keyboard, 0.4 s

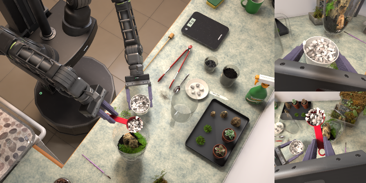R -100 1159 435, 55 80 -23, -33 -4 -94, 21. L 8 1383 574, 11 41 -91, -99 9 -8, 87. Camera 2375, -1 91 42, 100 1 0

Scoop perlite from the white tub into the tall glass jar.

R> a5 s25 e2 x21 L> x9
